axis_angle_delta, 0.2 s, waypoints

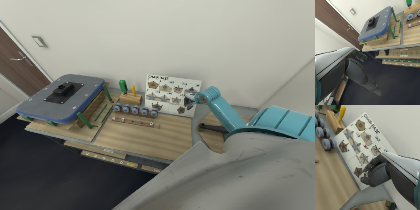R 359 -459 202, 2 0 -100, 93 -37 1, 12, tips 15 32 124, 22 61 125, 3 58 125. L 366 422 349, 0 0 -100, -100 0 0, 96, tips 15 12 123, 21 -106 124, 4 -106 125. Base. Head -34 48. Camera 95 -44 720, 55 -37 -74, -56 -83 0

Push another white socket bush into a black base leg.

right position: -1.5 -6.4 -0.8; rotation: 0.03 0.05 -1.00 8.5; gripper: 0.0; thumb: 0.1 1.4 -0.4; index: -0.1 -0.8 -0.3; middle: 0.1 -0.6 -0.3
left position: 0.0 0.0 0.0; rotation: 0.91 0.37 0.18 0.1
base: 0.0 0.0 0.0
head: 0.1 0.0
